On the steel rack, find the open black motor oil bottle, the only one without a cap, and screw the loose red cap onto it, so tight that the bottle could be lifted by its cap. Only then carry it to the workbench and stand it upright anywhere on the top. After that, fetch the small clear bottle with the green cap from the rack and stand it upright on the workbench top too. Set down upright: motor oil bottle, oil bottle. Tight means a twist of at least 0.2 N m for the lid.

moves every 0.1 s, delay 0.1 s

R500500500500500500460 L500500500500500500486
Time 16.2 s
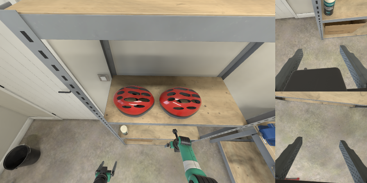C557 R564724268500600500600500497080e556620225 L449723243501588548600500497080e447633165

R507504498503503499460 L505494504502501500500
R518509496507507498460 L512486510506502500500
R533515490513513497460 L521475517511505499500
R545517485518519496460 L529466524515506499500
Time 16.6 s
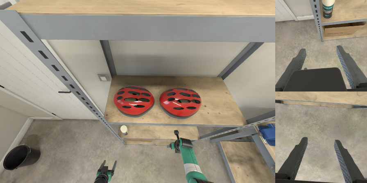C557 R567726267501600505600499493051e556622222 L451720245502586551600500496066e446633164

R552515476521523494460 L534460527517507498500
R554509469523525492471 L536458528517507498500
R551500462523525490500 L533461526516507498500
R547490457523525488500 L529465524514505498500
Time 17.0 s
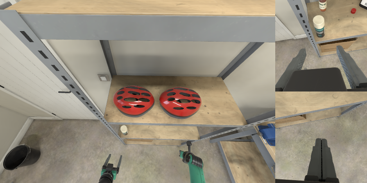C557 R582730260510597524595498470000e558631203 L461709253507576565599500489066e441632162

R541480454522524487500 L524472519512504498500
R535472451521523487500 L519477515509503498500
R529466451519522487500 L512485509506502499500
R523461450517522486500 L506492505504501499500
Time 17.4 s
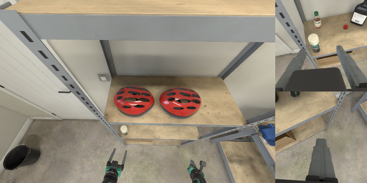C557 R598724243535583544580498440000e548635181 L471697261513565575599500483066e439632164

R518460456515519487500
R512463462512516489500
R509470472509512491500
R506477479506509493500
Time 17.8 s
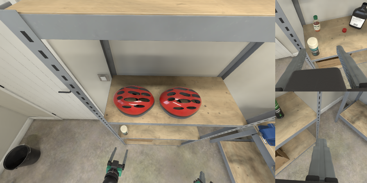C557 R604710228555569547565500424000e533633168 L472696262514563577598500483066e438632165

R504485487504505495500
hold
R501497497
hold
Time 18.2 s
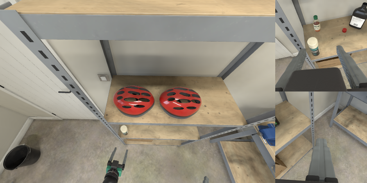C557 R605705224561564546560500420000e527631165 L472696262514563577598500483066e438632165

hold
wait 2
R500502500 L500501500
R500504500e500504500 L500503500e500504500
R500508500e500508500 L500507500e500508500
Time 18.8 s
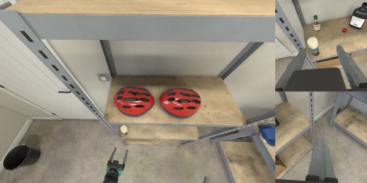C557 R605705224561564546560500420000e527631165 L472696262514563577598500483066e438632165

R500512500e500513500 L500512500e500513500
R500517500e500517500 L500517500e500517500
R500521500e500521500 L500521500e500522500
R500525500e500525500 L500525500e500525500
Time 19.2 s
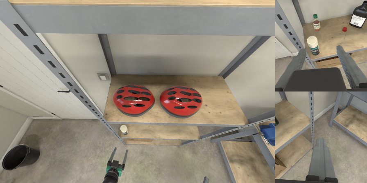C557 R605706224561564546560500420000e527631165 L472696262514563577598500483066e438632165

R500528500e501527501 L500529500e501527501
R500532500e503528502 L500533500e501527502
R500530500e502527502 L500530500e501527502
R500529500e501526501 L500528500e501526501
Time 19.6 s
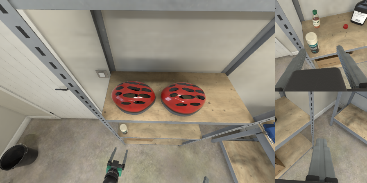C557 R605706224561564546560500420000e528631165 L472697262514563577598500483066e439632165

R500526500e500526500 L500526500e500526500
R500526500e500526500 L500526500e500526500
R500526500e500526500 L500526500e500526500
R500525500e499525500 L500525500e500526500
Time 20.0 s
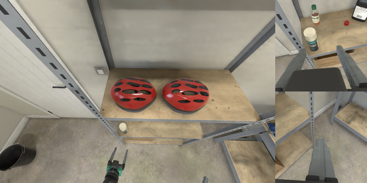C557 R605707224561564546560500420000e528631165 L472698262514563577598500483066e439633165

R500526500e500526500 L500526500e500526500
R500525500e499526499 L500525500e500526500
R500526500e500526500 L500526500e500526500
R500525500e500526500 L500525500e500526500
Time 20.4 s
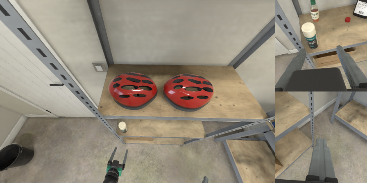C557 R605707224561564546560500420000e528631165 L472698262514563577598500483066e439633165

R500527500e500526500 L500527499e500526500
R500526500e500526500 L500526500e500526500
R500525500e500526500 L500525500e500526500
R500526500e500526500 L500526500e500526500
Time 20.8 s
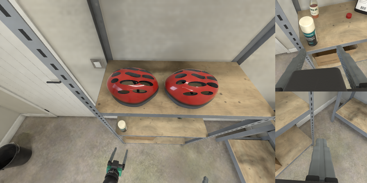C557 R605707224561564546560500420000e528631165 L472698262514563577599500483066e439632165

R500526500e500526500 L500525500e500526500
R500525500e500526500 L500526499e500526500
R500525500e500525500 L500525500e500526500
R500525500e500525500 L500525500e500526500
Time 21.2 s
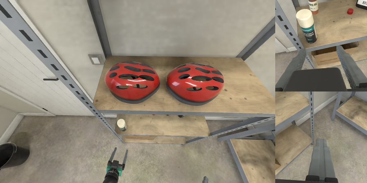C557 R605707224561564546560500420000e528631165 L472697262514563577599500483066e439632165

R500526500e500526500 L500526500e500526501
R500526500e500526500 L500526500e500526500
R500527500e500526500 L500527500e500526501
R500526500e500526500 L500526500e500526500
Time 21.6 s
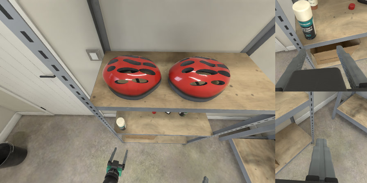C557 R605707224561564546560500420000e528631165 L472698262514563577599500483066e439632165

R500525500e500526500 L500525500e500526500
R500525500e500526500 L500526500e500526500
R500526499e500526500 L500526500e500526500
R500526500e500526500 L500526500e500526500
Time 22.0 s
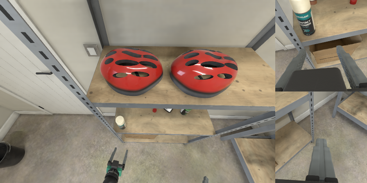C557 R605707224561564546560500420000e528632165 L472698262514563577599500483066e439634165

R500525500e500526500 L500525500e500526500
R500525500e500526499 L500525500e500526500
R500525500e500526499 L500525500e500526500
R500524500e499526499 L500524500e500526499
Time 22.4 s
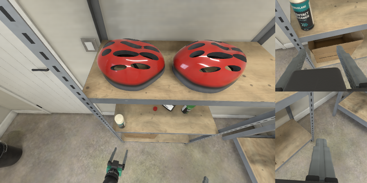C557 R605707224561564546560500420000e528631165 L472698262514563577598500483066e439632165

R500521500e497525498 L500520500e499525498
R500516500e497520498 L500516500e499521498
R500512500e498514499 L500511500e499514499
R500507500e500507500 L500507500e500507500
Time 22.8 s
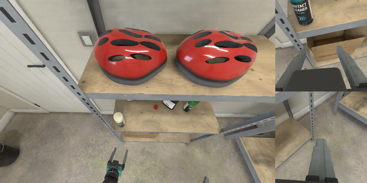C557 R605706224561564546560500420000e527631165 L472696262514563577599500483066e438632165

hold
hold
hold
B501500499
B507498493
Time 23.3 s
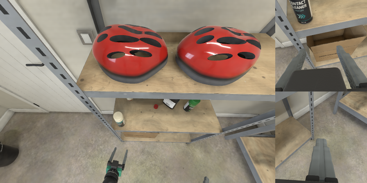C557 R605705224561564546560500420000e527631165 L472696262514563577598500483066e438632164

B518495482
B531491468
L501500504500500500500 B544487456
L501500503 B553484446
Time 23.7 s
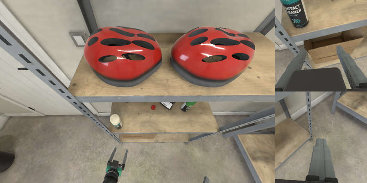C557 R605706223561564546560500420000e527631167 L472696261514563577598500483066e439632168

B560482439
B563480435
B563480434
B560481437
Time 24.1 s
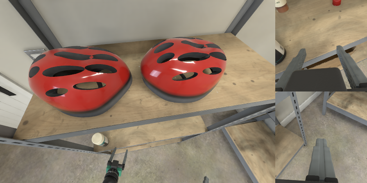C557 R605706224561564547561500420000e527631165 L472696262514563577598500483066e439632165

B555483444
B546486453
R501500498 B535489464
B522494477
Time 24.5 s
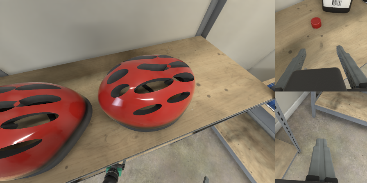C557 R605706224561564547561500420000e527631164 L472696262513563577599500483066e438632164

hold
hold
hold
hold
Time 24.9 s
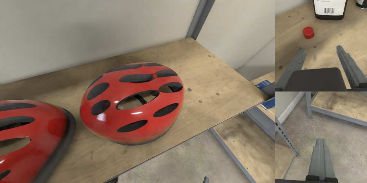C557 R605706224561564546560500420000e527631165 L472696262513563577599500483066e439632165

hold
hold
L500500499
hold
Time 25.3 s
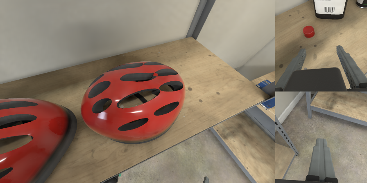C557 R605705224561564546560500420000e527631165 L472696262514563577598500483066e438632165

hold
hold
L495502506500503500500
L490504513501506500500
L485504519502508500500
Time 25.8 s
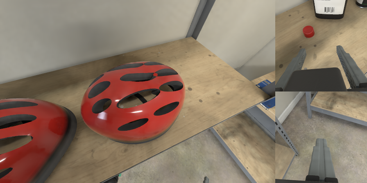C557 R605705224561564546560500420000e527631165 L472696262514563576598500482066e439632165

L483503521503508500500
L482503522504509499500
L482503522504509499500
L484502521504509499500
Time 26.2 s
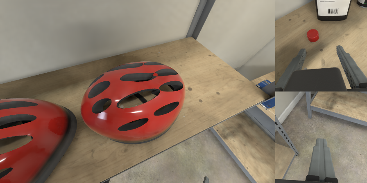C557 R605705224561564546560500420000e527631165 L467698268521562576597500474066e446633167

L485501520503509500500
L489501514502506500500
hold
L498501502
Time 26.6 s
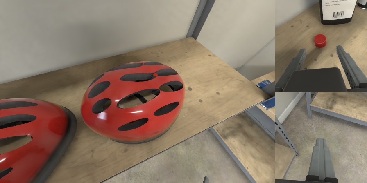C557 R605706224561564546560500420000e527631165 L461698276531558576593500463066e449635175

L500501500500501500500
hold
hold
hold
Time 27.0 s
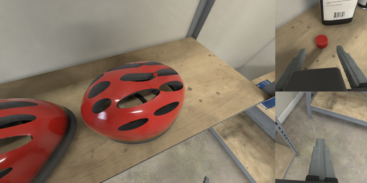C557 R605706224561564546560500420000e527631165 L460699276532557576592500462066e449635176

L504505507
L507511516
L511517526
L513520530
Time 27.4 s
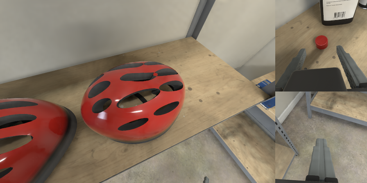C557 R605705224561564546560500420000e527631165 L461700279532557576592500462066e448635179

L513521529
L511520525
L508517519
L506514514
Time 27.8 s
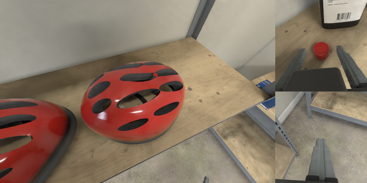C557 R605705224561564546560500420000e527631165 L465706288532557576592500462066e447634194

L503509508
hold
hold
L500501500
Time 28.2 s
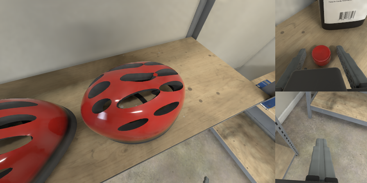C557 R605706224561564546560500420000e527631165 L467711292532557576592500462066e448633202

hold
hold
hold
L500500500500500500460
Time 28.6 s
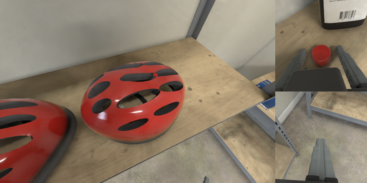C557 R605706224561564546560500420000e527631165 L467711292532557576592500462066e448633202

L500500500500500500460
L500500500500500500460
hold
L500500500500500500460
L500500500500500500461
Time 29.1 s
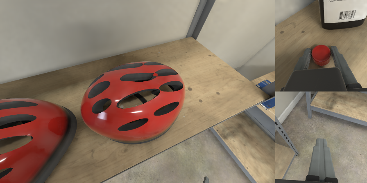C557 R605706224561564546560500420000e527631165 L467711292532557576592500462039e448633202

L500498500
L501488500
L501477499500501500500
L502462495500503500500
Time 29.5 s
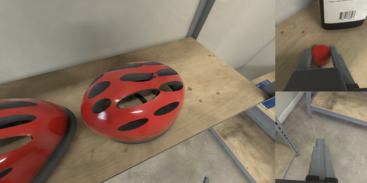C557 R605706224561564546560500420000e527631165 L467710292532557575592500461038e448633201

L503449488501505500500
L505441480500507500500
L507440473500509500500
L508444473
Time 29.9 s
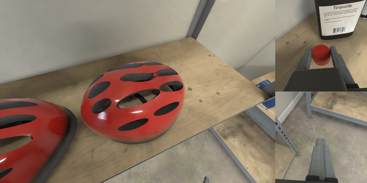C557 R605706224561564546560500420000e527631165 L468694289535558574590500457038e448635187

L507451475501503499500
L507459480501498499500
L505468484501495499500
L503479490
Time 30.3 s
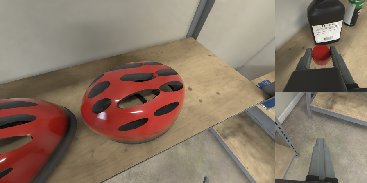C557 R605706224561564546560500420000e527631165 L470676280538558572588500453038e448635175

L502489495
L501497499500499500500
hold
hold
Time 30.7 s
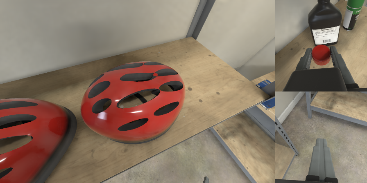C557 R605706224561564546560500420000e527631165 L471671278535557574590500457038e447634171

hold
hold
R500497500 L500497500
R500491500e500491500 L500490500e500491500
R500481500e500482500 L500481500e500482500
